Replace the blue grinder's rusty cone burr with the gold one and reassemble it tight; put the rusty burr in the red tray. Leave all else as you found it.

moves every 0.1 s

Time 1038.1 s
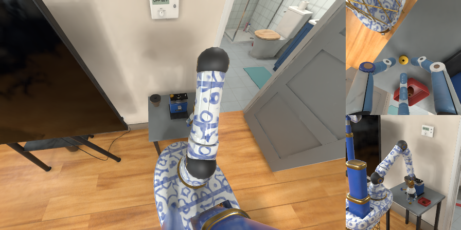C556 R541694357500600500470500595038t500473646i524514647m477514646e531554332

R500517500
R499517500
R500514500
R500510500
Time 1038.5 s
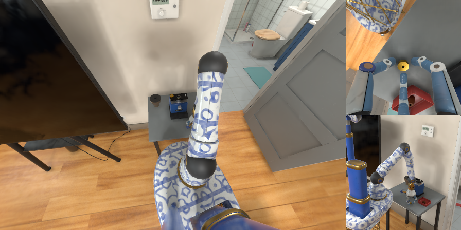C556 R540701357500600499470501595038t500473646i524514647m477514646e533559337

hold
hold
Rt500505500i496498500m503498500
hold
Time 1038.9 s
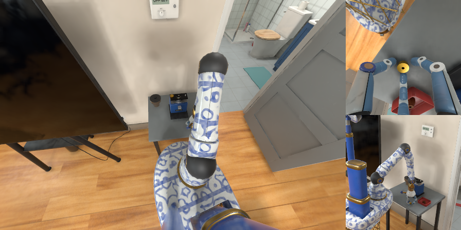C556 R540702357499600500470500595035t500475647i523513646m478513646e534560338

Rt500505500
Rt500505500i496498500m503498500
R500501500t500505500i496498500m503498500
Rt500505500i496498500m503498500
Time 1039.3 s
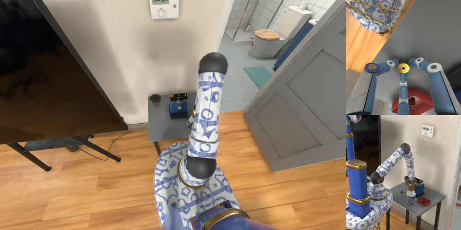C556 R540702357499600499470500595026t500481647i518511646m481511646e534560338

R500501500t500505500i496498500m503498500
Rt500501500i496498500m503498500
Rt500502499i497498499m502498499
Rt500506497i492495496m507496496
Rt500511495i488493493m512493494
Rt500511495i487492493m513493494
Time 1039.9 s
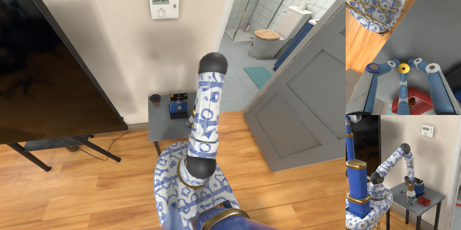C556 R540702357499600499470500595021t500482646i516509646m483510646e534560338

hold
hold
R500493500500499500500
R500483501500495500500
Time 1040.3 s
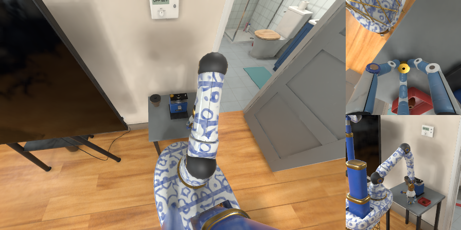C556 R540701357500600499470501595021t500483646i516509646m483510646e533559337

R500470502501482500500
R498460505501468500500
R496454511500459500500
R494451517499454500500
